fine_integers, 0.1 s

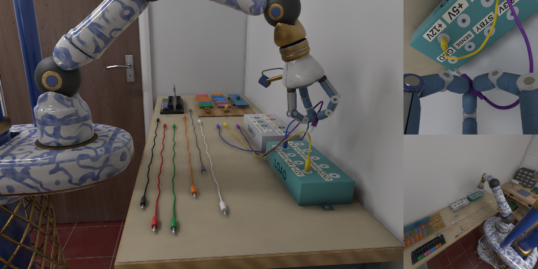R 673 -186 1022, 37 -4 -93, 87 36 33, 9, tips 0 -11 131, 11 5 132, -12 6 132. Base. Camera 361 -862 1215, 8 95 -31, 100 -8 0
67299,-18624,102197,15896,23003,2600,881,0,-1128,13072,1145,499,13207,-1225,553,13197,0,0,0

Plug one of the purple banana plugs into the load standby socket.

69921,-14982,99936,17432,20484,4775,0,0,-1112,13041,251,292,12609,-325,353,12697,1,-1,2
